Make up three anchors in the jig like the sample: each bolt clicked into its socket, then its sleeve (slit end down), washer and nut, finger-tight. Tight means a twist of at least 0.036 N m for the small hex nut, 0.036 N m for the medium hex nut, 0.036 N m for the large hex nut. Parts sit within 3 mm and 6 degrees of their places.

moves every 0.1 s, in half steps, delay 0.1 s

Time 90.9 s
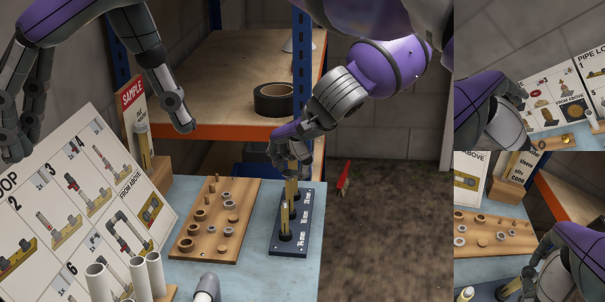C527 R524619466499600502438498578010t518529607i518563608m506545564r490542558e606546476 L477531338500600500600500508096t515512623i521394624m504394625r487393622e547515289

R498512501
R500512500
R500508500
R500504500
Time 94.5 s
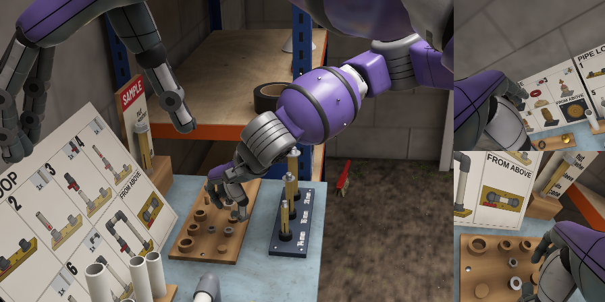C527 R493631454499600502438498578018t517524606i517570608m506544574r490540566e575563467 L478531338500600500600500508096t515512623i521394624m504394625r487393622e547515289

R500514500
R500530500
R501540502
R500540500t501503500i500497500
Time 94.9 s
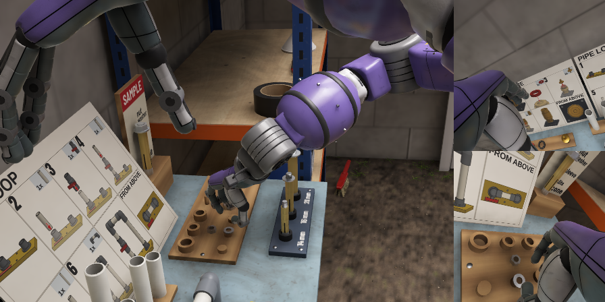C527 R493635454499600502438498578018t517524606i517570608m506544574r490540566e574564467 L477531338500600500600500508096t515512623i521394624m504394625r487393622e547515289

R502536499t501505500i500495500
R500530500i500495500
R500518500i500495500
Ri501495500
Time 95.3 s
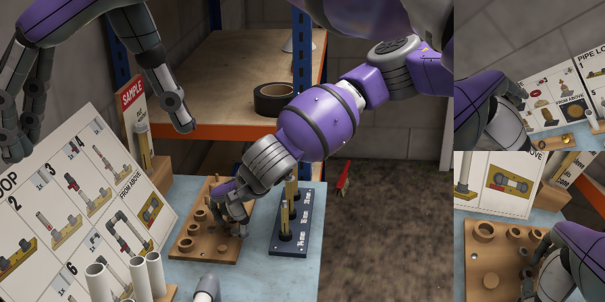C527 R493642454499600502438498578012t518528606i517566608m506544574r490540566e573567466 L477531338500600500600500508096t515512623i521394624m504394625r487393622e547515289

Rt500502500i501495500
Rt500503500i501495500
Rt500504500i500495500
Rt500500499i500498499m500500499r500500499
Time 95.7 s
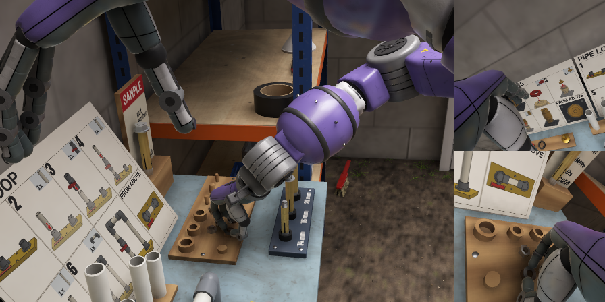C527 R493642454499600502438498578007t517530607i518561608m506544574r490540566e573567466 L477531338500600500600500508096t515512623i521394624m504394625r487393622e547515289

Rt500502498i500497497m500500497r500500497
Ri501497497
Rt501505499i501496499m500500497r500500497
Rm500500497r500500497
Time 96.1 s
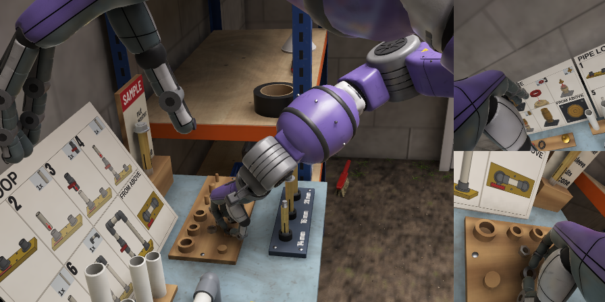C527 R493642454499600502438498578007t517530606i518560607m506544572r490540564e573567466 L477531338500600500600500508096t515512623i521394624m504394625r487393622e547515289

Rm500500497r500500497
Rt500503498i500495498m500500497r500500497
R501498502
R509478500m500500497r500501498
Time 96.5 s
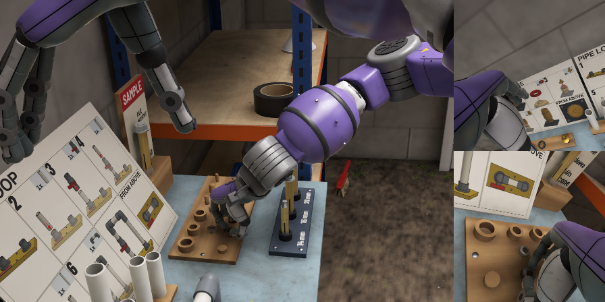C527 R493642454499600502438498578006t517531607i518561608m506544568r490540560e573567466 L478531338500600500600500508096t515512623i521394624m504394625r487393622e547515289

R523452496
R551434488
R575430484m500501499r500501499
R591432482
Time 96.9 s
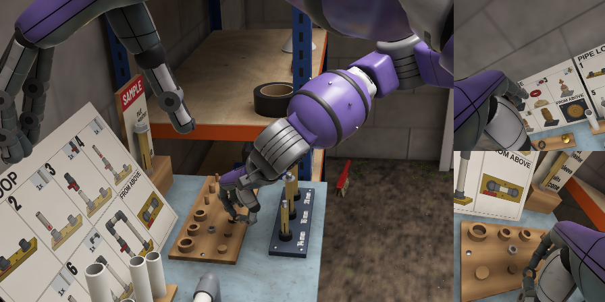C527 R501632453498600502438497578006t518531607i518561608m506544565r490541559e578563469 L477531338500600500600500508096t515512623i521394624m504394625r487393622e547515289

R592442481
R577464483
R560482488
R531496494
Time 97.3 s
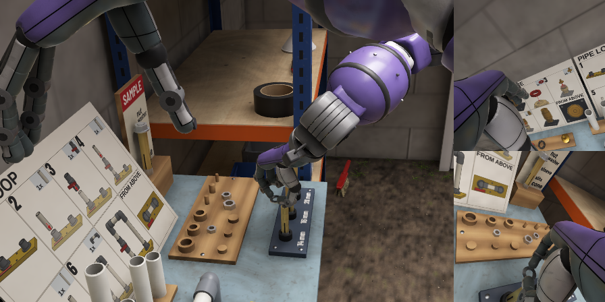C527 R518622449498600502438497578006t518531607i518561608m506545565r490542558e591555474 L478531338500600500600500508096t515512623i521394624m504394625r487393622e547515289

hold
hold
hold
hold
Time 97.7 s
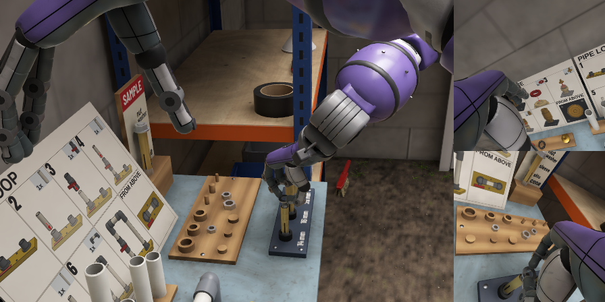C527 R520622449499600502438498578006t518531607i518561608m506545565r490542558e593554475 L477531338500600500600500508096t515512623i521394624m504394625r487393622e547515289

R500502500
R498504501
R498506501
R500508500
R502510499
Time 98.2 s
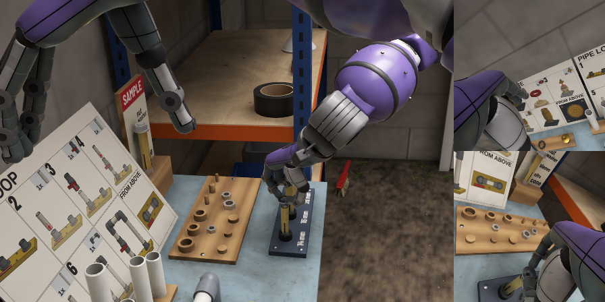C527 R520622449499600502438498578006t518531607i518561608m506545565r490542558e593554475 L477531338500600500600500508096t515512623i521394624m504394625r487393622e547515289

R500500500
hold
hold
hold
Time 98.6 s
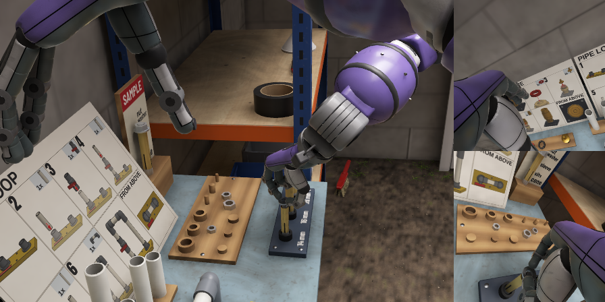C527 R520623449499600502438498578006t518531607i518561608m506545565r490542558e593554474 L477531338500600500600500508096t515512623i521394624m504394625r487393622e547515289

hold
hold
R501496502
R502492504
R503492501
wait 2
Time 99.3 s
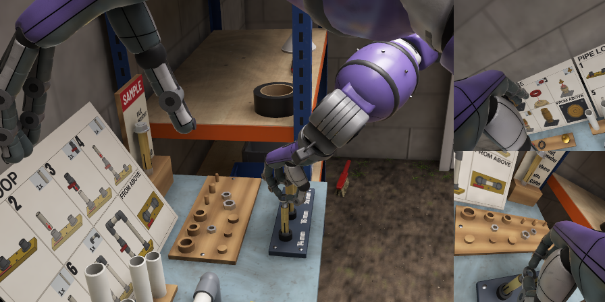C527 R520621449499600502438498578006t518531607i518561608m506545565r490542558e594554475 L477531338500600500600500508096t515512623i521394624m504394625r487393622e547515289

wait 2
R500504500
R500506500
R500508500
R500510500
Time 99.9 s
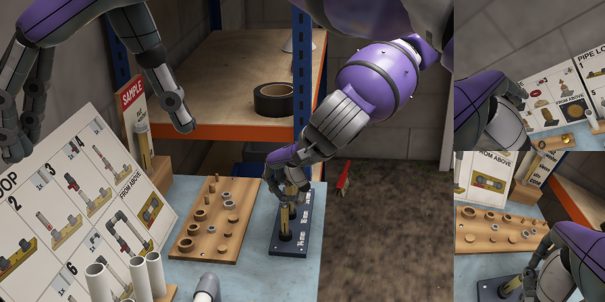C527 R520622449499600502438498578006t518531607i518561608m506545565r490542558e594554475 L477531338500600500600500508096t515512623i521394624m504394625r487393622e547515289

R500512500
R500500500
hold
hold
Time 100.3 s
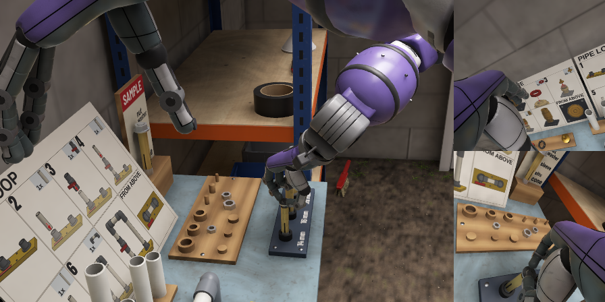C527 R520623449499600502438498578006t518531607i518561608m506545565r490542558e593554474 L477531338500600500600500508096t515512623i521394624m504394625r487393622e547515289

R501498502
hold
hold
R501494502
R501490502
